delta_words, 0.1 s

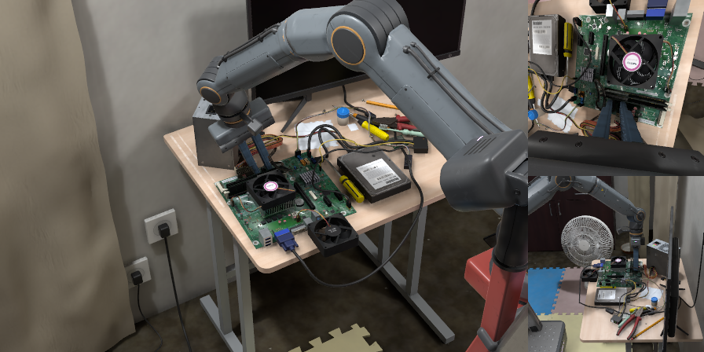R -55 1280 1458, 26 96 12, -87 29 -40, 17. Camera 1312, -3 67 74, 100 4 0

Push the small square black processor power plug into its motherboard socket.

R right 2 down 3 away 3
